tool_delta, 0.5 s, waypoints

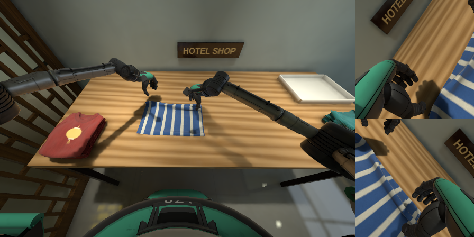R 85 440 429, -2 100 2, -30 -2 95, 57, tips 15 11 124, 21 83 126, 4 82 126, -13 83 122, -28 84 110. L -148 435 519, 3 100 6, -54 6 -84, 43, tips 15 -18 124, 21 -76 125, 4 -76 126, -13 -76 121, -28 -78 109. Base. Head 0 48. Camera 1325, 0 80 60, 100 0 0

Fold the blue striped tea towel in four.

R573481499500500464486t500505500i500493500m500493500r500493500l500494500 L503515501499502532499t500499500i500500500m500500500r500500500l500500500 B500500500
